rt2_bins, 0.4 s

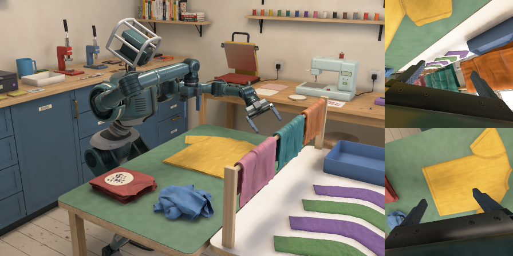R 414 -45 1008, 0 0 -100, 0 100 0, 110. L 714 143 947, 74 -38 -55, 64 63 43, 110. Base. Camera 1361 -1491 1534, -51 79 -33, 84 55 0

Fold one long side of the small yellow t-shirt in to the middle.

0 128 128 128 128 128 128 0 108 135 103 121 204 175 0 128 128 128
